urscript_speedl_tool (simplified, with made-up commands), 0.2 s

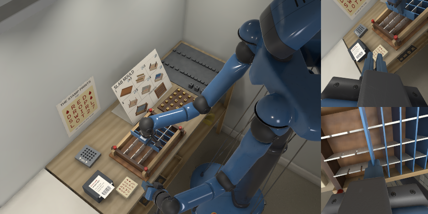R -46 1475 898, 2 99 13, 59 -12 80, 3. L -46 1329 584, -48 57 67, 83 55 12, 10. Base. Camera 1580, 1 79 62, 100 -2 0

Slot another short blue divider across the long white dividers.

right: speedl(in_tool([0.005, -0.003, 0.016, 0.00, -0.11, -0.01]), a=5)
right: rq_move(254)
left: speedl(in_tool([0.000, 0.000, 0.000, 0.00, 0.00, 0.00]), a=5)
left: rq_move(228)
set_base([0.000, 0.000, 0.00])
